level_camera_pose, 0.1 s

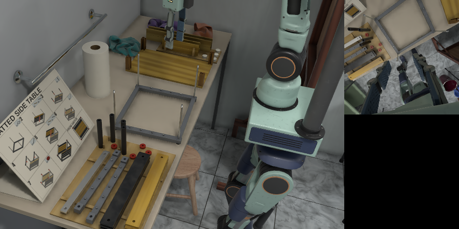R 51 629 1195, 0 100 1, 53 -1 85, 58. Camera 1049, 4 63 78, 100 -7 0
R513657549500600501553499585058

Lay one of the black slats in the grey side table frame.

R509664538500600500566500575058
